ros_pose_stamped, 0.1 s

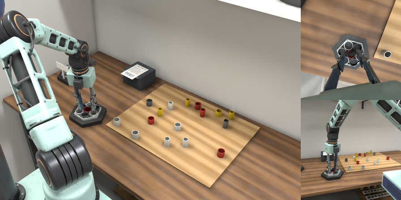R 401 380 61, 8 4 -100, 50 -86 0, 42. Base. Camera -261 -518 907, 61 51 -60, 65 -76 1
pose: {position: {x: 0.4015, y: 0.3797, z: 0.0608}, orientation: {x: -0.964, y: -0.261, z: -0.042, w: 0.011}}
gripper: {position: 0.0425}
base: {forward: 0.0000, left: 0.0000, turn_left: 0.000}

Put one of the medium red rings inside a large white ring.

pose: {position: {x: 0.4031, y: 0.3755, z: 0.0708}, orientation: {x: -0.963, y: -0.266, z: -0.042, w: 0.011}}
gripper: {position: 0.0474}
base: {forward: 0.0000, left: -0.0001, turn_left: 0.000}
